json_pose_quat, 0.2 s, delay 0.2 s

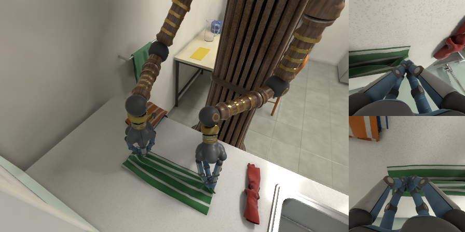R 682 -135 961, 9 2 -100, 56 82 7, 2, tips 0 -9 179, 12 3 181, 2 12 181, -12 -2 180. L 614 201 964, 44 43 -79, -84 52 -18, 3, tips 0 8 183, 9 -2 183, -1 -14 183, -8 -2 183. Camera 936 250 1701, -53 -40 -75, -61 79 0
{"right": {"position": [0.682, -0.135, 0.961], "rotation": [0.041, 0.296, 0.954, 0.022], "gripper": 0.002, "thumb": [0.000, -0.009, 0.179], "index": [0.012, 0.003, 0.181], "middle": [0.002, 0.012, 0.181], "ring": [-0.012, -0.002, 0.180]}, "left": {"position": [0.614, 0.201, 0.964], "rotation": [0.317, -0.484, 0.812, 0.077], "gripper": 0.003, "thumb": [0.000, 0.008, 0.183], "index": [0.009, -0.002, 0.183], "middle": [-0.001, -0.014, 0.183], "ring": [-0.008, -0.002, 0.183]}}

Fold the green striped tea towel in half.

{"right": {"position": [0.677, -0.138, 0.956], "rotation": [0.033, 0.296, 0.954, 0.018], "gripper": 0.000, "thumb": [0.000, 0.007, 0.169], "index": [-0.017, 0.000, 0.164], "middle": [0.000, -0.015, 0.164], "ring": [0.013, 0.000, 0.165]}, "left": {"position": [0.606, 0.198, 0.959], "rotation": [0.334, -0.485, 0.805, 0.069], "gripper": 0.000, "thumb": [0.000, -0.015, 0.170], "index": [-0.023, 0.000, 0.165], "middle": [0.000, 0.018, 0.162], "ring": [0.023, 0.000, 0.165]}}
